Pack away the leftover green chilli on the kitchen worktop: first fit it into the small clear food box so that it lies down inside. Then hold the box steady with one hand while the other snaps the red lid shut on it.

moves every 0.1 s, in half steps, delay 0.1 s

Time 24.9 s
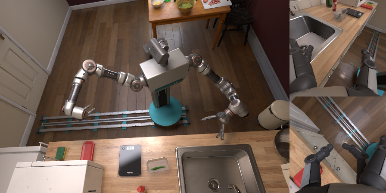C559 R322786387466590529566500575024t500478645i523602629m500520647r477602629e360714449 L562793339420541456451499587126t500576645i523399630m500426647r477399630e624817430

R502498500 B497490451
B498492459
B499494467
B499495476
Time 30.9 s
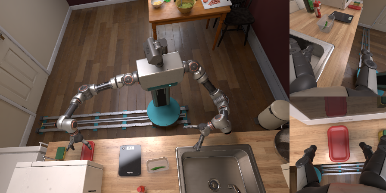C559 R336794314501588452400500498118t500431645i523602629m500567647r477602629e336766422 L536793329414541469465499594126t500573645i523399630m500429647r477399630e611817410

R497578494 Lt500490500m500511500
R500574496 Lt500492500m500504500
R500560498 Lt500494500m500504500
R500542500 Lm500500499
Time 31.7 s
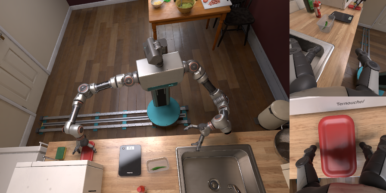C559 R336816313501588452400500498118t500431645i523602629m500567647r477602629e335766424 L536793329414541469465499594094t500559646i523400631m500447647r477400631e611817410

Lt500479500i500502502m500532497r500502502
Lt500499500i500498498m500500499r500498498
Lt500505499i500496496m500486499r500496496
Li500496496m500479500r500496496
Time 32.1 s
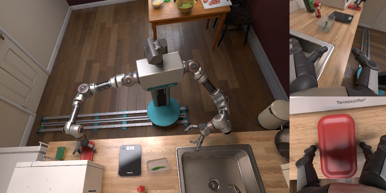C559 R336816313501588452400500498118t500431645i523602629m500567647r477602629e335766424 L536793329414541469465499594070t500549646i523401632m500461647r477401632e611817410

hold
Li500496496r500496496
Li500496496r500496496
hold
Rt500504500m500498500
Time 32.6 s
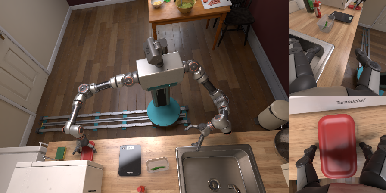C559 R336816313501588452400500498118t500431645i523602629m500567647r477602629e335766424 L536793329414541469465499594093t500556645i523401632m500445646r477401632e611817410

Rt500509500m500492500
Rt500512500m500489500
Rm500489499
Rt500507499m500496499
Rt500503500m500501500
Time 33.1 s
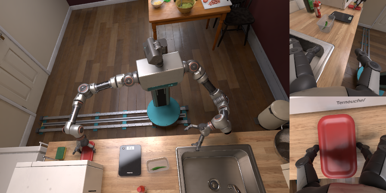C559 R336816313501588452400500498096t500442646i523602629m500555647r477602629e335766424 L536793329414541469465499594094t500557645i523401632m500445646r477401632e611817410

Rt500498501i500499501m500492501r500499501
Rt500502501i500494505m500482501r500494505
R500496500t500508502m500477501 L498500496
R500476504t500511501i500494505m500484500r500494505 L486498477500504500500
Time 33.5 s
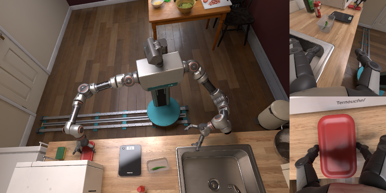C559 R336816313501588452400500498093t500440646i523600632m500551647r477599632e335766424 L536793329414541469465499594094t500557645i523401632m500445646r477401632e611817410

R501450508t500518500i500494505m500481499r500494505 L474496456500506500500
R499426514500500502500i500493505r500493505 L460492435500508500500
R500408522t500516500i500493505r500493505 L453492420498510500500
R501400530t500512500i500493504r500494504 L448492414498512500500
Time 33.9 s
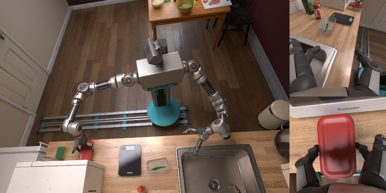C559 R336800316500587451400499499092t500443645i523591638m500553647r477591639e335763426 L528791316412541475472499596094t500557645i523401632m500445646r477401632e601812397

R509402533500498500500t500510500i500493504m500480499r500494504 L446490412498512500500
R533420529500490500500t500509501i500494504m500483500 L446492412498510498500
R560444521502480500500t500508501i500493503m500485500 L447504416498510498500
R585472509502470502500t500507501i500495502m500489500 L450534432500508500500
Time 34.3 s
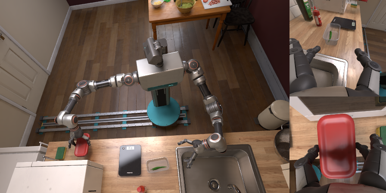C559 R341784322502587451400499493092t500442645i523585642m500552647r477586642e335761428 L518790299410541483481500598094t500557645i523401632m500445646r477401632e583798382

R602494499502464502500t500505501i500498501m500491500r500501499 L456562454
R610500497504462502500m500492500r500502498 L470570475
R610500497504462502500t500504501i500502499m500493500r500503498 L481562490498498498500
R610502495502464502500t500510501i500502499m500488500r500500499 L490540497
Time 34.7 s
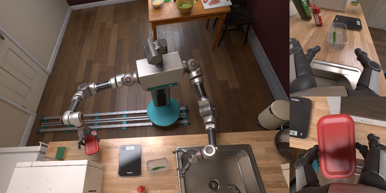C559 R364782322513589455406497467093t500441645i523582644m500552647r477586641e337768418 L509802291410540485484499599094t500557645i523401632m500445646r477401632e574798379

R610502491502464502500t500515501i500501499m500480499r500498501e524538432 L496520500
R607502483504462502500t500516501i500498501m500479499r500496502
R606502477504462502500i500497501m500478499r500494503 L500502500
R606504469502462502500i500496502
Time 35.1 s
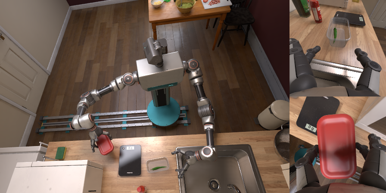C559 R388782320523590462418496442092t500442645i523582643m500552646r477584642e344776401 L508806291410541485483500599094t500557645i523401632m500445646r477401632e574800380

R603504463502462502500r500495502
R603504461502464502500
R603504459502464502500e564502422
R601506457502464502500e564490428
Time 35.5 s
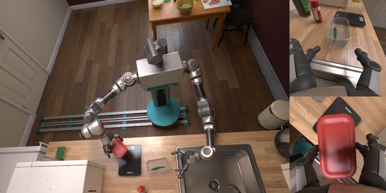C559 R411783312531591472438496422092t500442645i523579645m500552646r477579644e358779382 L508806290410541485483500599094t500557645i523401632m500445646r477401632e574800380

R601504457502464502500e568488432
R601504457502464502500e575486433
R601504457500464502500e575476439
R601504457500464502500e581474443
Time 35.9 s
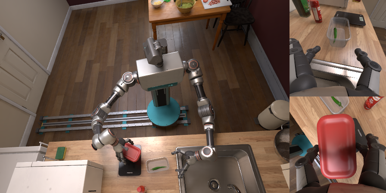C559 R433784303535592483463497407092t500442645i523579645m500552646r477578645e375776368 L508806290410541485483500599094t500557645i523401632m500445646r477401632e574800380

R601504459500464502500
R603506459502466502500
R603506457502466502500
R601504457500466502500
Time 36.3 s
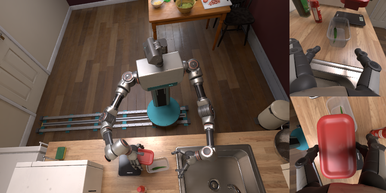C559 R456785294537593495489499401092t500442645i523579645m500552646r477578645e397770356 L508806290410541485483500599094t500557645i523401632m500445646r477401632e574800380

R593504462500466502500
R578502469500472502500
R558502475498480502500
R531502485498490500500
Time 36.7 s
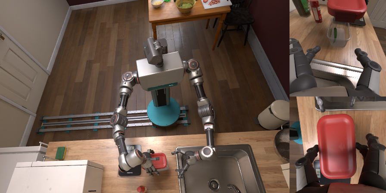C559 R477786287535594505515500401092t500442645i523579645m500552646r477578645e420761352 L508806290410541485483500599094t500557645i523401632m500445646r477401632e574799380

R511500493
R502500496500500500500
R500500498500500500500
hold
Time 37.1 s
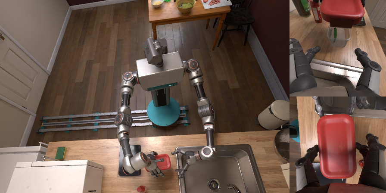C559 R478786286535594506516500401092t500442645i523579645m500552646r477578645e423760352 L508806290410541485483500599094t500557645i523401632m500445646r477401632e574800380

hold
hold
L498502500
L484510497
L465520495
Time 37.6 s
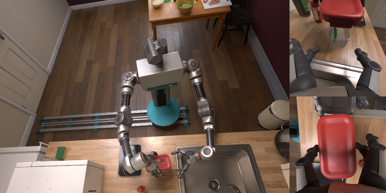C559 R478786286535594506516500401092t500442645i523579645m500552646r477578645e423760352 L507807290410541485483500599094t500557645i523401632m500445646r477401632e573800379

L445526493
L435528490
L437520489500500500500
L447512493
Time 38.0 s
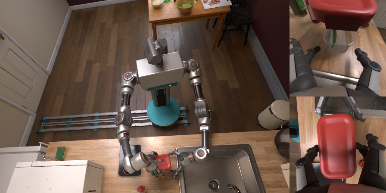C559 R478786285535594506516500401092t500442645i523579645m500552646r477578645e423760352 L494812288410541485484500599094t500557645i523401632m500445646r477401632e563799378

L459506495500500500500
L472504496
L488502497
L496502498
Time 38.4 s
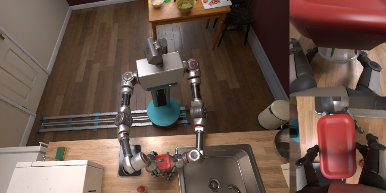C559 R478786286535594506516500401092t500442645i523579645m500552646r477578645e423760352 L488813287410541485484500599094t500557645i523401632m500445646r477401632e558797377

hold
hold
Lt500496500i500497497m500503500r500497497
Lt500491500m500509500
Lt500488500m500513500
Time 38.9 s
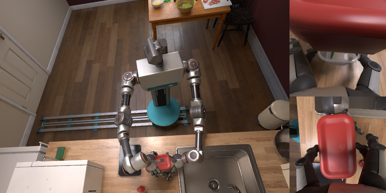C559 R478786286535594506516500401092t500442645i523579645m500552646r477578645e423760352 L488814287410541485484500599091t500555645i523401632m500446646r477401632e558797377

Lt500490500m500512500
Lt500493500m500505500
Lt500505500m500503500
Lt500501501i500498498m500509500r500498498
